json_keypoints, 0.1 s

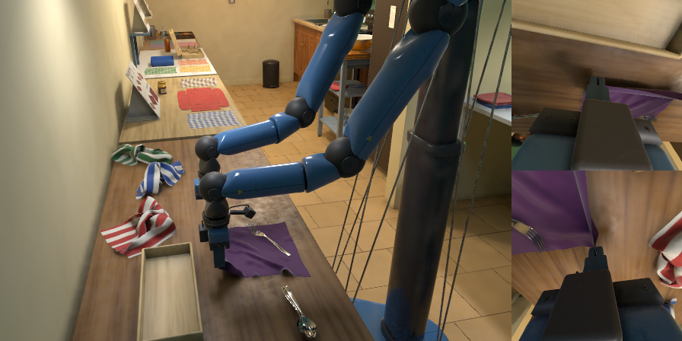R 554 -86 854, 0 3 -100, 100 0 0, 2. L 564 144 851, 0 -3 -100, -1 -100 3, 2. Base. Camera 647 1065 1540, -18 -89 -42, -98 21 -2
{"right": {"points": [554.0, -88.8, 974.2, 543.4, -85.8, 854.2, 565.5, -85.8, 854.3]}, "left": {"points": [563.6, 148.5, 970.6, 563.4, 133.5, 851.0, 563.7, 155.5, 850.3]}, "base": [0.0, 0.0, 0.000]}

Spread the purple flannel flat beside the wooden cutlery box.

{"right": {"points": [567.1, -89.3, 969.1, 556.0, -89.3, 849.1, 579.0, -89.4, 849.2]}, "left": {"points": [572.3, 162.3, 965.9, 572.8, 150.5, 845.9, 573.0, 173.9, 845.8]}, "base": [-0.1, 0.0, 0.000]}
